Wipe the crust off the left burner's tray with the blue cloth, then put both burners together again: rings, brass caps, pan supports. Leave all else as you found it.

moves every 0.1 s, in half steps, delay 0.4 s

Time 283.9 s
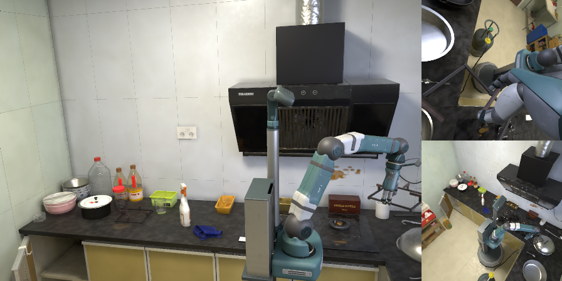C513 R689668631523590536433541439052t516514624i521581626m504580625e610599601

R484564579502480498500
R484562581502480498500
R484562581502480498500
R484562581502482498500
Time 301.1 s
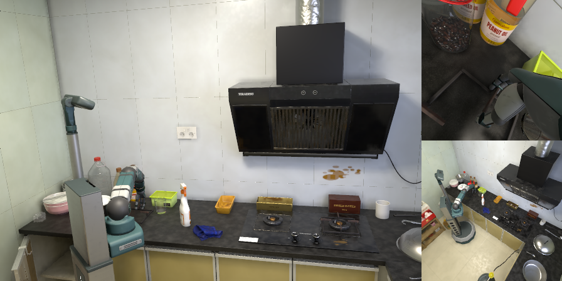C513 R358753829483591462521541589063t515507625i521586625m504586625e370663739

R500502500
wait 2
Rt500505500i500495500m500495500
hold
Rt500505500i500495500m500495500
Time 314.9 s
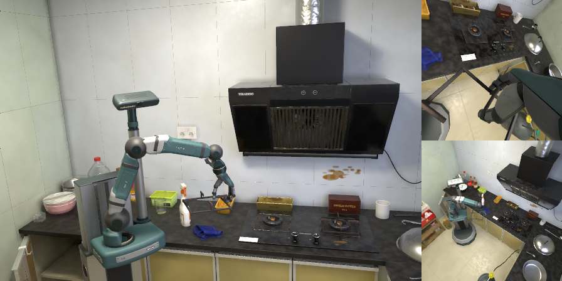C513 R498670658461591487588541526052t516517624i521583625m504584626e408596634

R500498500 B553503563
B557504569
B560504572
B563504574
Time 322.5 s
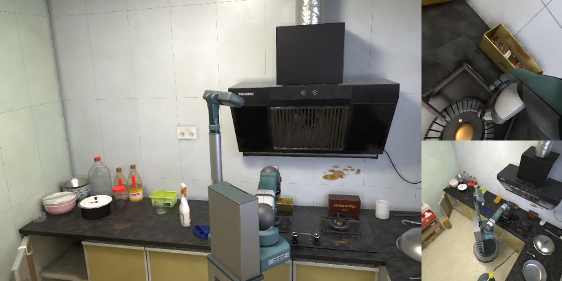C513 R583751781493593463521538590052t516517624i521583625m504584626e564657694

Rt500490500i500507500m500507500
Rt499492500i500505500m500503500
Rt499495500i500503500m500502499
R500496502
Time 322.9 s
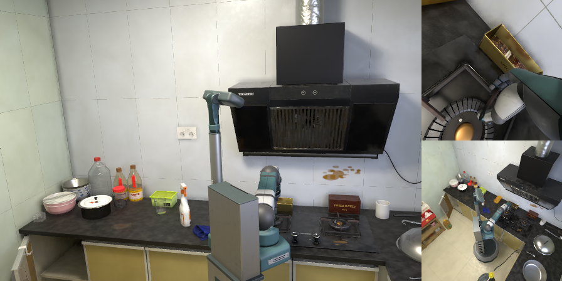C513 R583751781493593463520538590057t516514624i521586625m504586626e564656694

R502472508
R503442512m500498500
R502412502i500498500
R497398484504500500500i500497500
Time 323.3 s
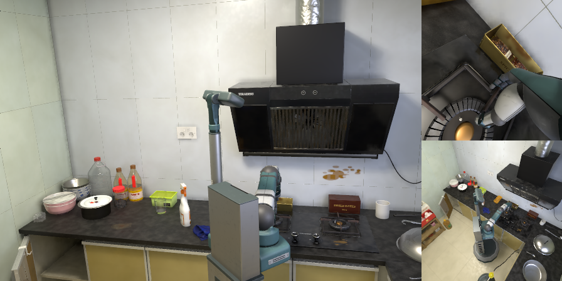C513 R583750781493593463520538590068t516506624i521589625m504589625e564657694

R490414457508500498500i500497500
R485440433512502497500
R480456415514502497500
R477456405514502497500
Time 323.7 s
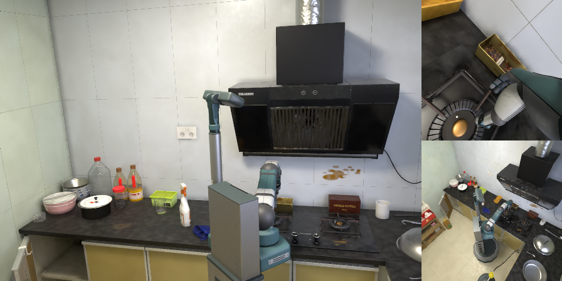C513 R583737782493593463520538590069t515506624i521590625m504588625e563652693

R473454393516502497500
R474454387518502497500
R472454382518502497500
R472454384518502497500
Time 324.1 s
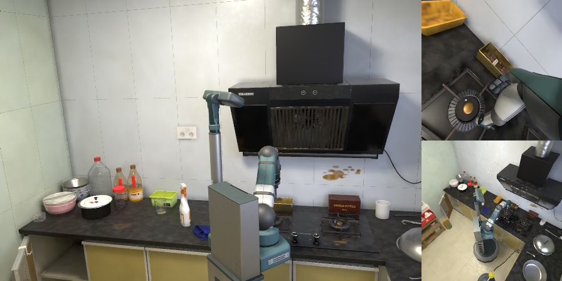C513 R580724767495596473522528594067t515506624i521588625m504588625e560626681

R474456391516502497500
R477460401514502497500
R482470423510502499500
R487478445508502498500
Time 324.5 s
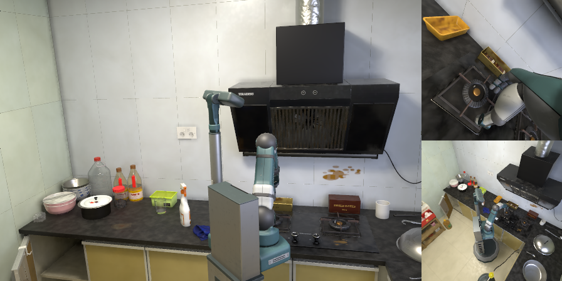C513 R574713744498599488524512596067t515506624i521588625m504588625e555605658

R493490472
R499496490
hold
hold
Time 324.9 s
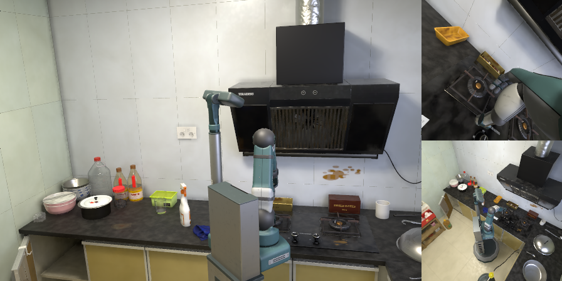C513 R570705725500600499526501597067t515506624i521588625m504588625e549594636

hold
hold
hold
hold
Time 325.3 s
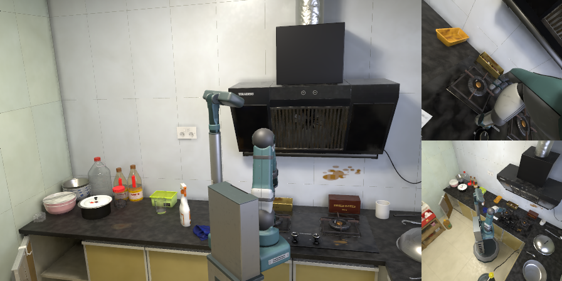C513 R569705723500600500526500596067t515506624i521588625m504588625e547593631

hold
hold
hold
hold
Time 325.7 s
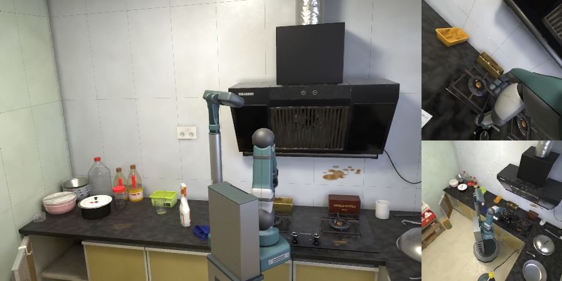C513 R569705723500600500526500596067t515506624i521588625m504588625e547593631

hold
hold
hold
hold
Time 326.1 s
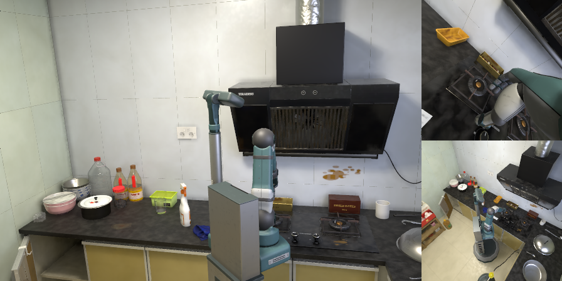C513 R569705723500600500526500596067t515506624i521588625m504588625e547593631

done
